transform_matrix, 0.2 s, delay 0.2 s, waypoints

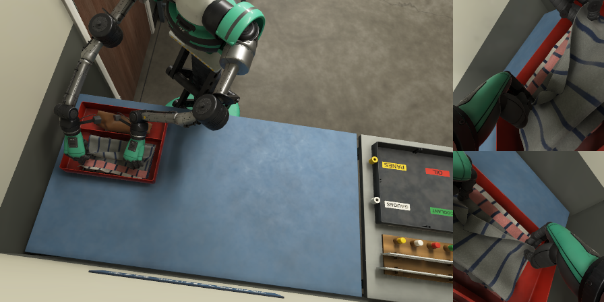R 655 -24 872, -8 -7 -99, 72 69 -10, 0, tips 14 45 121, 21 54 125, 4 56 124, -12 51 122, -28 53 109. L 549 139 845, 12 21 -97, -92 -34 -18, 0, tips 21 -44 80, 17 -48 124, 6 -44 75, -10 -40 66, -22 -39 60. Base. Camera 652 630 2083, -31 -19 -93, -67 74 7
right matrix: -0.689 0.721 -0.076 0.655 0.725 0.686 -0.071 -0.024 0.001 -0.104 -0.995 0.872; gripper: 0.000; thumb: 0.014 0.045 0.121; index: 0.021 0.054 0.125; middle: 0.004 0.056 0.124; ring: -0.012 0.051 0.122; little: -0.028 0.053 0.109
left matrix: 0.368 -0.922 0.117 0.549 -0.917 -0.340 0.209 0.139 -0.153 -0.184 -0.971 0.845; gripper: 0.000; thumb: 0.021 -0.044 0.080; index: 0.017 -0.048 0.124; middle: 0.006 -0.044 0.075; ring: -0.010 -0.040 0.066; little: -0.022 -0.039 0.060
base: 0.000 0.000 0.000

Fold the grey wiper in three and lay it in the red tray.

right matrix: -0.689 0.721 -0.070 0.655 0.725 0.686 -0.066 -0.024 0.000 -0.096 -0.995 0.873; thumb: 0.017 0.055 0.117; index: 0.020 0.045 0.121; middle: 0.004 0.054 0.123; ring: -0.013 0.052 0.122; little: -0.028 0.054 0.109
left matrix: 0.377 -0.920 0.109 0.549 -0.913 -0.348 0.215 0.141 -0.160 -0.180 -0.971 0.843; index: 0.017 -0.046 0.124
